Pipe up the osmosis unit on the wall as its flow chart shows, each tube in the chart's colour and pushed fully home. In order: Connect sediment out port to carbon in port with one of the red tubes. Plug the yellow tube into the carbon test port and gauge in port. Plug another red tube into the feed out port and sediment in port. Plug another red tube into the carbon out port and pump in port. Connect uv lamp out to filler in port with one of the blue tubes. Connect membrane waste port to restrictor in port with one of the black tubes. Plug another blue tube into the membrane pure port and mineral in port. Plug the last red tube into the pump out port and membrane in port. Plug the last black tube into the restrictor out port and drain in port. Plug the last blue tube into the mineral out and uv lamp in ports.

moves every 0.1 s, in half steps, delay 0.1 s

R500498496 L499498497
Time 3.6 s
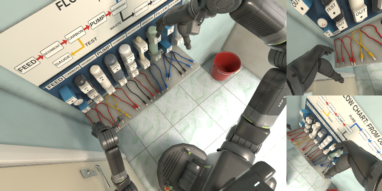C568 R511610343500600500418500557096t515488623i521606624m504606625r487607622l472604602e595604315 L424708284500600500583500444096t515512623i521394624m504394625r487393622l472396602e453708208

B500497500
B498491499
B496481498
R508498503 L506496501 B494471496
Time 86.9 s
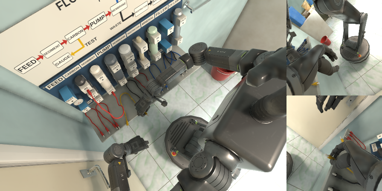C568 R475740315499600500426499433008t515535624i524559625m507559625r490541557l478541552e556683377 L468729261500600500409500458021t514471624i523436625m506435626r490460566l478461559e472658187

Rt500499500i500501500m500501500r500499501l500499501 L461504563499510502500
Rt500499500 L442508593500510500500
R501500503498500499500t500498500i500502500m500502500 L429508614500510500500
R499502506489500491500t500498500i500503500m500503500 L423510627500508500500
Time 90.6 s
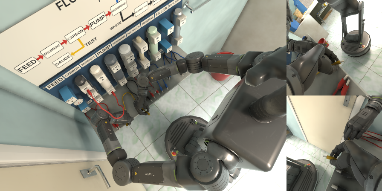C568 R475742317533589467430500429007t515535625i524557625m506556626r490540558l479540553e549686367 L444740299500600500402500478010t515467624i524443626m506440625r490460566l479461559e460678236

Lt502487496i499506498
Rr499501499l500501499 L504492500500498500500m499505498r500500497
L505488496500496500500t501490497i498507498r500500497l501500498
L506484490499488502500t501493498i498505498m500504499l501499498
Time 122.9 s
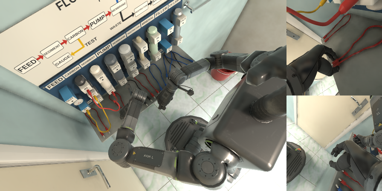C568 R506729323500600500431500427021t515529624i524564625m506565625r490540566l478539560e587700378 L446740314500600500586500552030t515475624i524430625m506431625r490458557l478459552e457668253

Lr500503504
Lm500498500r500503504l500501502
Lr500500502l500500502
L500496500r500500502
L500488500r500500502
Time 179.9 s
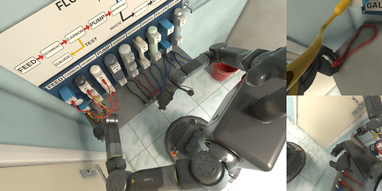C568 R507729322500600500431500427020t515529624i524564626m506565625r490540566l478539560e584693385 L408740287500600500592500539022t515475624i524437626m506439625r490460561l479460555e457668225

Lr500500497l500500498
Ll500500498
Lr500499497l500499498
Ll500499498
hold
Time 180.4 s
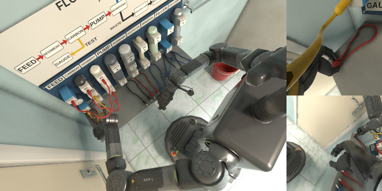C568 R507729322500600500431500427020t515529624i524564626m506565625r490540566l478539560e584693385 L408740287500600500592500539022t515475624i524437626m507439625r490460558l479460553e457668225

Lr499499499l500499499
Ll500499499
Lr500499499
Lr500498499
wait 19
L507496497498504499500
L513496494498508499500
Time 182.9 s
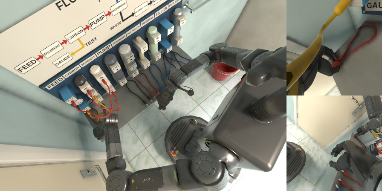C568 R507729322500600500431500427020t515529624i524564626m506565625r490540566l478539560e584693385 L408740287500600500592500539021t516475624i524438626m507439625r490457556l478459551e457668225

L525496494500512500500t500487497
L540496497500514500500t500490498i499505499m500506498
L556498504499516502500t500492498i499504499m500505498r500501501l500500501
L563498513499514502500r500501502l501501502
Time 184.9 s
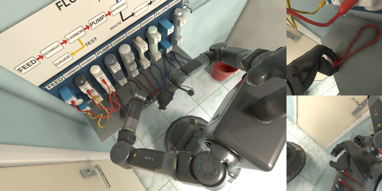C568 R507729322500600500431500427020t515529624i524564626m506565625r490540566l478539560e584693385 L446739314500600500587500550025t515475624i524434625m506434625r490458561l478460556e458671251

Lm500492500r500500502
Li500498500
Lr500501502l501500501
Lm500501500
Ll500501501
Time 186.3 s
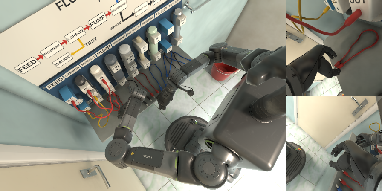C568 R507729322500600500431500427020t515529624i524564626m506565625r490540566l478539560e584693385 L445733314500600500587500550044t515483624i524424625m506424625r490460566l478461560e456663252

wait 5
L507498493
L511498486
L520498472
L527498465t500497500i500503500m500503500e494492475
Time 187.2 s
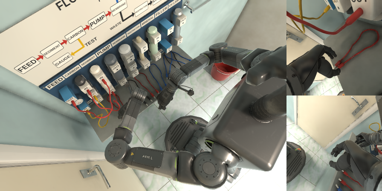C568 R507729323500600500431500427020t515529624i524564626m506565625r490540566l478539560e584693385 L446733313500600500587500550044t515483624i524424625m506424625r490460566l478461560e455663252

L533498455504496500500t500492500i500509500m500508500e493492465
L533498450510488499500t500494500i500505500m500505500
L535502444518476497500t500495499m500502499r500500499l500500499
L532502445527464495500t500500501i500502500m500502500r499500500l501500500
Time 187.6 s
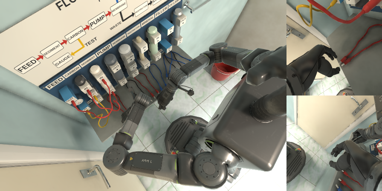C568 R507729322500600500431500427020t515529624i524564626m506565625r490540566l478539560e584693385 L452733305499600503585499552032t515477624i524431626m506430625r490460566l478461560e454662245

L527502446538452493500t500497500i500505500m500504500r500500501
L521502452543440492500r500500501
R500496500502498501500 L513502456545428488500t500495500m500503500
R500494500502496504500 L507502462546418486500t500496499i500502499r500500499
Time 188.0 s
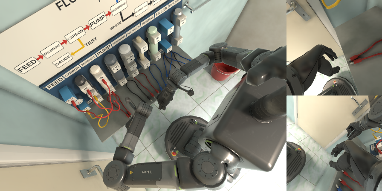C568 R507729322500600500431500427020t515529624i524564626m506565625r490540566l478539560e584693385 L456734296499597525566482573026t515475624i524434626m506433625r490460566l479461559e455664230

R492492495504494509500e497512489 L503502464547408482500t500499500i500501500m500501500r500500499
R479490485504494512500e491524473 L506500464544400478500t500499500i500501500
R448490463505494515500e460532454 L508498460539392472500t500496499i500503499m500502499r500500499l500500499
R417490444504496517500e434538428 L509496459533388469500t499500500i500501500m500501500r500500501l499500500
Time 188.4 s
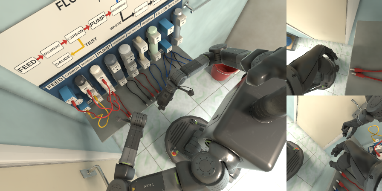C568 R504727321494600502434498425020t515529624i524564626m506565625r490540566l478539560e582697381 L457734289485585551506449586021t515472624i524436625m506435625r490460566l479461559e460666212

R384494430498502515500e412534414 L508498458525386464500t500500501i500499500r500500501l500500501
R365498430492508514500e402520411 L509496459518386460500m500499501l500500501
R351504444487516509500e399500416 L512492458509388456500
R351510463486522503500e403486421 L514488462503390454500
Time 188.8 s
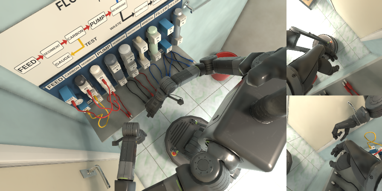C568 R484727310486599501434492425021t515529624i524564626m506565625r490540566l478539560e569701369 L458734282469582548444444561020t515471625i524436625m506436625r490460566l479461560e463664203

R369514494489522495500e410462448 L515486465496398453500
R388516520493520489500e413436481 L514486466492404453500
R409516547500514486500e420420504 L513484468487414452500
R426514562504510486500e427416507 L513484472484424454500
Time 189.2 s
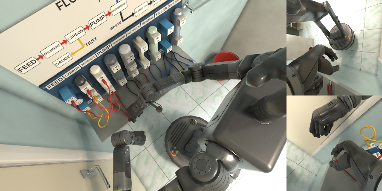C568 R459730306489599496425489435021t515529624i524564626m506565625r490540566l478539560e551695358 L460732274470592524406468507020t515471625i524436625m506435625r490460566l478461560e466660195

R443512561506506487500e440426498 L511484479483438459500
R455508550506502490500e450436490 L510486480485450464500
R473504532504502493500e464456489 L510490485486462473500
R487500518e480474494 L507492488491474480500
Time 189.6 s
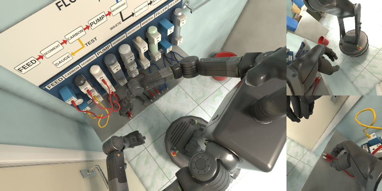C568 R446733317499600499422499438021t515529624i524564626m506565625r490540566l478539560e537678358 L463730268493600504407495463020t515471625i524436625m506435625r490460566l478461560e468658192

L506492494495486490500
R501498503 L504496498498494496500
hold
hold
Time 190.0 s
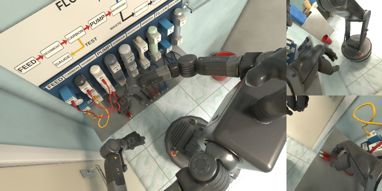C568 R445733318500600500421500439021t515529624i524564626m506565625r490540566l478539560e537677358 L464729266500600500411500455020t515471625i524436625m506435625r490460566l478461560e468658192

hold
R503498507
R501498513e495490504
R499506521501500498500e493484503
R498516522e490484501
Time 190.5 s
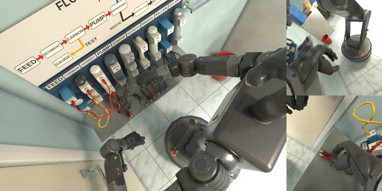C568 R444734320500600500421500439021t515529624i524564626m506565625r490540566l478539560e536676358 L464729266500600500411500455020t515471625i524436625m506435625r490460566l478461560e468658192

R499526516e493490496
R501530510e494494494
R504524505e494496494 L503496499
R507514504e498496499
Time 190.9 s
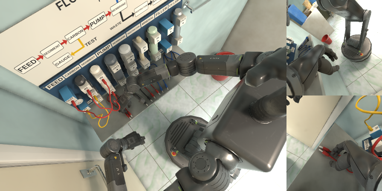C568 R444739323501600500421501439021t515529624i524564626m506565625r490540566l478539560e535674358 L464729267500600500411500455020t515471625i524436625m506435625r490460566l478461560e468658192

R515504510e507498516
R524500518
R533498526
R535496527
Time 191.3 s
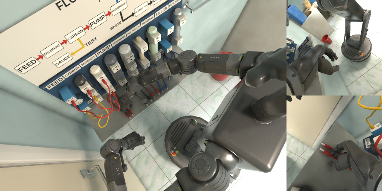C568 R447740325500600500421501439021t515529624i524564626m506565625r490540566l478539560e538674363 L464729266500600500411500455020t515471625i524436625m506435625r490460566l478461560e468658192

R527494521
R517488511
R506476501500498500500
R501464494500496500500
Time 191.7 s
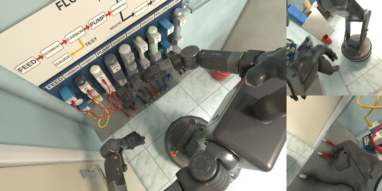C568 R451738328500600501421501438021t515529624i524564626m506565625r490540566l478539560e541674368 L464729266500600500411500455020t515471625i524436625m506435625r490460566l478461560e468658192

R497464486500494500500
R496470481500492500500
R496482476500490500500
R497492479499490502500
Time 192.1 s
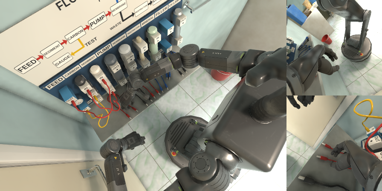C568 R450733325500600501424501435021t515529624i524564626m506565625r490540566l478539560e539671367 L464729266500600500411500455020t515471625i524436625m506435625r490460566l478461560e468658192

R500498486
R500498493500496500500
hold
hold
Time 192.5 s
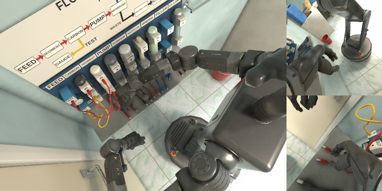C568 R449733323500600500427500432021t515529624i524564626m506565625r490540566l478539560e538672366 L464729266500600500411500455020t515471625i524436625m506435625r490460566l478461560e468658192

hold
R511498502500494500500
R519500500500486500500
R528508501499478502500
R531516500499476502500
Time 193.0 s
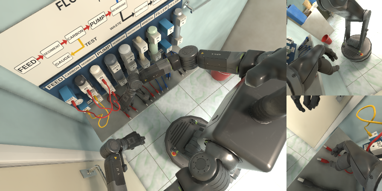C568 R451733323500600501431501428021t515529624i524564626m506565625r490540566l478539560e539672366 L464729266500600500411500455020t515471625i524436625m506435625r490460566l478461560e468658192

R526526500498480499500
R519530500498486499500e501510491
R510526499e496502491
R504516500t500503500i500496500m500497500e496496495
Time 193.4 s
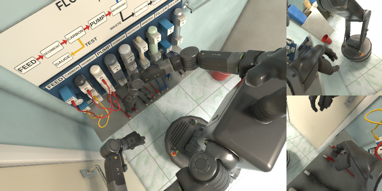C568 R455738323500600500440500420021t515529624i524564626m506565625r490540566l478539560e540675366 L464729266500600500411500455020t515471625i524436625m506435625r490460566l478461560e468658192

Rt500505500i500494500m500495500
Ri500494500m500495500
Rt500504500i500494500m500494500
Rt500502500i500493499m500494499
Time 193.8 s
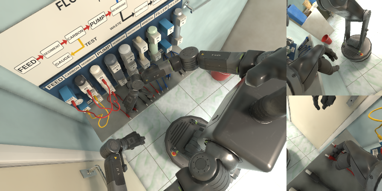C568 R455740323500600500440500420012t515533624i524559626m506560626r490540566l478539560e540674366 L464729266500600500411500455020t515471625i524436625m506435625r490460566l478461560e468658192

Rt500501499i500498499m500499499
Rt501506498i499498499m500499499r500500499
Rt501512496i499497498m499498498r500500497l501500497
Rt502513496i499495498m499495498
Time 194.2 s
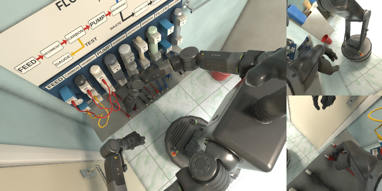C568 R455740323500600500440500420010t515532624i524557626m507558625r490540566l478539560e540674366 L464729266500600500411500455020t515471625i524436625m506435625r490460566l478461560e468658192

R506494499i499494498r500500497
R510490492502504501500t501511497r500500497l501501497
R524486477502512501500r500500497
R538486462500520500500r500500497
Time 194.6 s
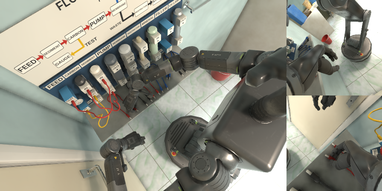C568 R456739322500600500439500421008t515534624i524557625m506558625r490540562l479540555e541674368 L464729266500600500411500455020t515471625i524436625m506435625r490460566l478461560e468658192

R551496449500526500500r500500497l500500498
R553506441500528500500e524522515
R547512444498524499500r500501497l500500498e545586481
R534512460498520499500t501508498i499496499m500496499r500501499e557622453
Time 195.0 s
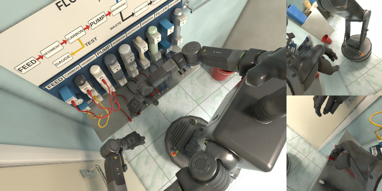C568 R464739312500600501427500432008t515534624i524557625m506558625r490540559l479540553e546678371 L464729266500600500411500455020t515471625i524436625m506435625r490460566l478461560e468658192

R518508486t500503499i500498499m500499499r500500501l500500501e544592457
R508502498t500499500i500501500m500501500
Rt500499500
Rt500498500i500502500m500502500
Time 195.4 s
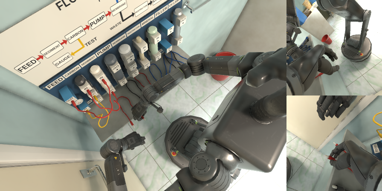C568 R468740309500600500422500437011t514533624i524558626m506559625r491540559l479540553e552690366 L464729266500600500411500455020t515471625i524436625m506435625r490460566l478461560e468658192

Rt500498500i500503500m500503500
Rt500495500i500507500m500506500r500500501l500500501
Ri500507500r500500502l500500502
Rt501497500m500504500
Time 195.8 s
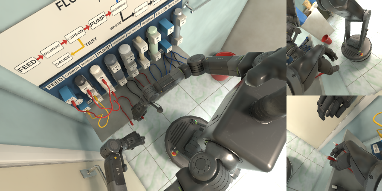C568 R467741309500600500422500437019t514529624i524563626m506564625r491540560l479540554e552690366 L464729266500600500411500455020t515471625i524436625m506435625r490460566l478461560e468658192

Rr500500502l500500502
Rr500500502
Rl500500502
R502498501498502499500r500500502
R500500504490502494500l500500502
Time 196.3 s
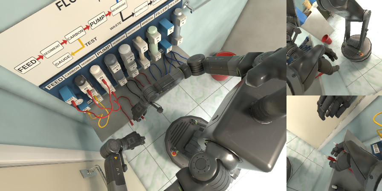C568 R467741309500600500423500437024t515527624i524566626m506566625r491540563l478540557e552690366 L464729266500600500411500455020t515471625i524436625m506435625r490460566l478461560e468658192

R497502508476500485500r500500502
R494506513463500472500r499500502
R492508514456500465500l501499501
R493508512457500466500e465486469
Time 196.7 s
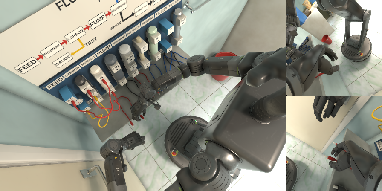C568 R467742310513598483422500437024t515527624i524566626m506566625r490540565l478540559e549690363 L464729266500600500411500455020t515471625i524436625m506435625r490460566l478461560e468658192

R495506508468500473500e465480473
R499500506482500484500e475482484
R501498503
R503498499498500499500
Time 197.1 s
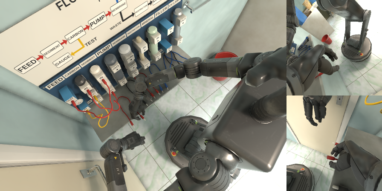C568 R466742311528590465422500437024t515527624i524566626m506566625r490540566l479539559e545687360 L463729266500600500411500455020t515471625i524436625m506435625r490460566l478461560e468658192

R503498499
hold
hold
R503498502500492500500
R505498503500486500500t500502500i499497500m500497500
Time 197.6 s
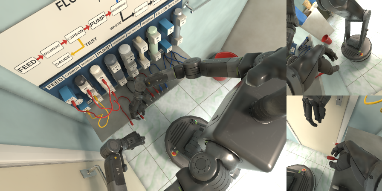C568 R466743311529589466423500436024t515527624i524566626m506566625r490540566l479539559e544687359 L464729266500600500411500455020t515471625i524436625m506435625r490460566l478461560e468658192

R503496502t500504500i499494500m500495500e484486495
Rm500495500
Rt500504500i500494500m500495500
Rt500503500i500494500m500495500
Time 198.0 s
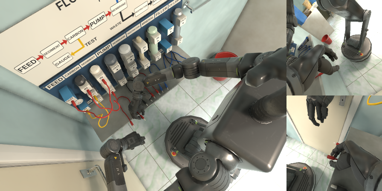C568 R466742311530589467426500432015t515531624i523561626m506562625r490540566l479539559e543685359 L464729266500600500411500455020t515471625i524436625m506435625r490460566l478461560e468658192

Rt500503500i500494500m500495500
Ri500497500m500495500
Rt500499500i500500499m500494500
Rt500503499i500496499m500499499
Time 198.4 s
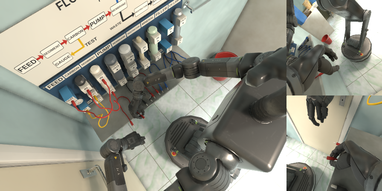C568 R466742311530589467426500433010t515532625i524557626m506556626r490540566l479539559e543685359 L464729266500600500411500455020t515471625i524436625m506435625r490460566l478461560e468658192

Rt501509498i499494498m500498498r500501499l500500499
Rt501511497r500500497l501500497
Rm500497498
Ri499495498m500496498r500500497
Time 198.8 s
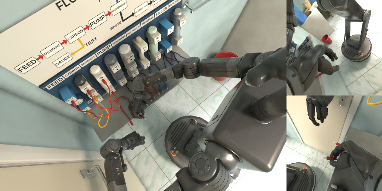C568 R466742311530589467426500433008t515533624i524555626m506556625r490540563l479539557e543685359 L464729266500600500411500455020t515471625i524436625m506435625r490460566l478461560e468658192

Ri499494498r500500497l501500497
hold
Rr500500497
Rr500501497l500500498
Rt501510497
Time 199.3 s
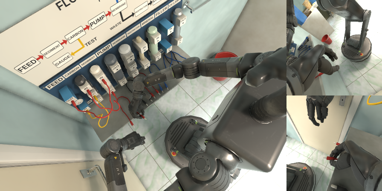C568 R466742311530589467426500433008t515533624i524555626m506556625r490540560l479539554e543685359 L464729266500600500411500455020t515471625i524436625m506435625r490460566l478461560e468658192

R502492501m499495498r500501498l500501498
R500482504r500501498
R501468510i498494498l500501499e498480522
R507458516t501511497r500501499l500501499e502476534 L502498501500502500500
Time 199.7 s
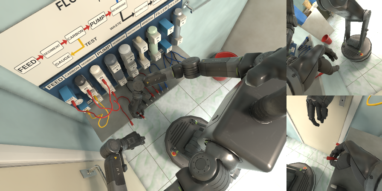C568 R466741311530589467426500433007t515533624i524555626m506556625r490541557l479540552e543685359 L464729266500600500411500455020t515471625i524436625m506435625r490460566l478461560e468658192

R518460523 L502498501500504500500
R531472529i499493498r499501499l500501499 L502496501500506500500
R539486532r499501499 L502498508500506500500
R544494532r500501499l500501500 L497500520500508500500
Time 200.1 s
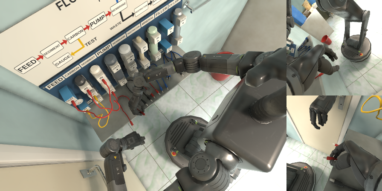C568 R470735316530590467426500433007t515533624i524555626m506556625r490542556l478541551e547682369 L463729266500600500410500457020t515471625i524436625m506435625r490460566l478461560e468659193

R540498527i498493497 L489504540500510500500
R533498523 L479506560500510500500
R520498513 L472508582500510500500
R510498506 L467510595499508502500
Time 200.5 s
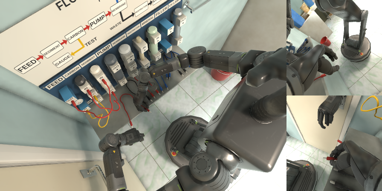C568 R476734321530589467426500433007t515533624i524554626m506556625r490543556l478542551e553683375 L461730275501600500407501463020t515471625i524436625m506435625r490460566l478461560e464665203

L464512600499508502500
L461512596501506503500
L461510584502504501500
L464506569
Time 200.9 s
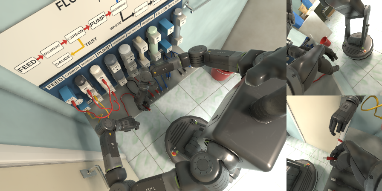C568 R477735321530589467426500433007t515533624i524554626m506556625r490543556l478542551e553683375 L454732291500600500406500467020t515471625i524436625m506435625r490460566l478461560e460670218

L472504549
L485502528
L495500511
hold
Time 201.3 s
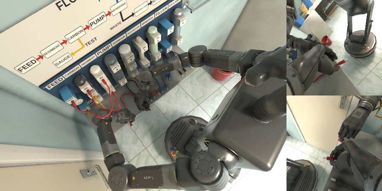C568 R477735321530589467426500433007t515533624i524554626m506556625r490543556l478542551e553683375 L448734302500600500405500467020t515471625i524436625m506435625r490460566l478461560e458672231

hold
hold
L505500496500502500500
L507506493500504500500
L512520489
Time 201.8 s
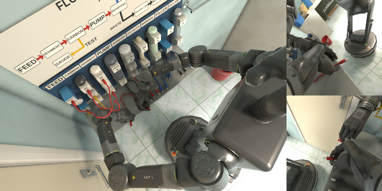C568 R477734321530589467426500433007t515533624i524554626m506556625r490543556l478542551e553683375 L448734301500600500405500468020t515471625i524436625m506435625r490460566l478461560e458672231

L512532489499504502500
L510538492
L505532496t500495500i500502501m500503500
L503520499t500493500i500504501m500505500
